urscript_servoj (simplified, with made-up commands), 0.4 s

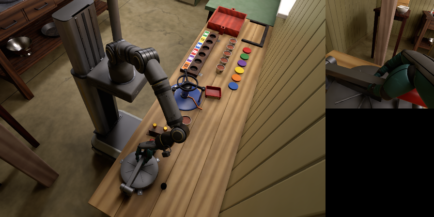R joints 25 56 -9 67 142 -82 -3, 394 -380 84, -1 -59 -80, -100 3 0, 6, tips 13 25 104, 15 49 105, 5 38 53. Torso joints 588. Base. Camera 566 -640 908, -21 54 -82, 90 44 6
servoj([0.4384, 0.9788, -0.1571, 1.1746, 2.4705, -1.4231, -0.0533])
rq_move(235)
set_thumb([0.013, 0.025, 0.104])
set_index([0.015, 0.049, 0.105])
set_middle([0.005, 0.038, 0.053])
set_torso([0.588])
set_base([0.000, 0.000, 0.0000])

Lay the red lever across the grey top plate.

servoj([0.4450, 0.9760, -0.1502, 1.1925, 2.4819, -1.3915, -0.0278])
rq_move(255)
set_thumb([0.017, 0.047, 0.096])
set_index([0.017, 0.027, 0.094])
set_middle([0.005, 0.038, 0.052])
